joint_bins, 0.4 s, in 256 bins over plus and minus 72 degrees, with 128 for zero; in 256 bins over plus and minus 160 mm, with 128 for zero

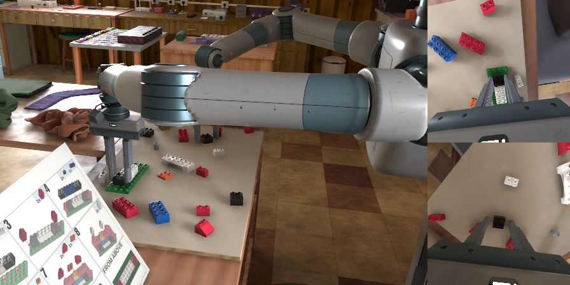R joints 94 46 -107 104 -91 76 -75, 598 -265 32, 0 0 -100, 73 68 0, 58. L joints 91 17 -102 68 96 -79 145, 728 93 44, 0 0 -100, 100 7 0, 30. Torso joints 627. Base. Camera 254 974 580, 23 -89 -41, -96 -26 3

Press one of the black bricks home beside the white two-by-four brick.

128 128 128 128 128 128 128 116 128 128 128 128 128 128 128 41 128 128 128 128
